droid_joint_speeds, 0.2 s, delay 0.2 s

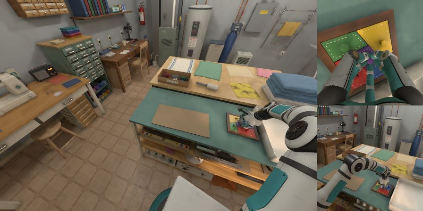R joints 8 40 83 18 43 40, 748 -47 42, 30 17 -94, 50 -87 0, 12, tips 0 -12 146, 13 -3 146, 8 12 146, -8 12 147, -13 -3 146. Torso joints 613. Base. Camera 12 230 702, 59 38 -71, 54 -84 0

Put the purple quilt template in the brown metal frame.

[0.00, 0.01, 0.00, 0.00, -0.01, 0.00, 0.97, 0.005, -0.062, 0.042, 0.067, -0.024, 0.043, 0.064, 0.077, 0.061, -0.051, 0.063, 0.050, -0.076, -0.037, 0.051, 0.000, 0.000, 0.000, 0.00]
